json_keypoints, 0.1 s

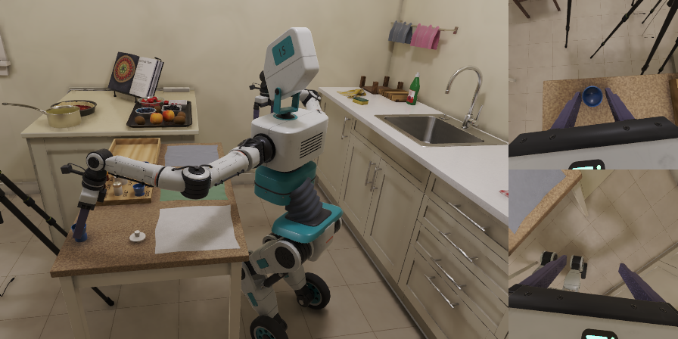R 362 -250 140, 0 0 -100, 0 -100 0, 128. L 323 780 43, 22 30 -93, 81 -58 0, 59. Base. Camera -699 1171 744, 56 -71 -44, -77 -63 4
{"right": {"points": [362.4, -250.2, 260.0, 362.4, -176.2, 140.0, 362.4, -324.2, 140.0]}, "left": {"points": [296.7, 743.9, 154.1, 355.3, 757.2, 43.0, 290.9, 803.4, 42.8]}, "base": [0.0, 0.0, 0.000]}

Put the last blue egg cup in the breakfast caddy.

{"right": {"points": [362.2, -250.1, 259.9, 362.2, -176.1, 139.9, 362.2, -324.1, 139.9]}, "left": {"points": [296.9, 743.9, 154.4, 354.3, 758.1, 43.2, 292.3, 802.5, 43.1]}}
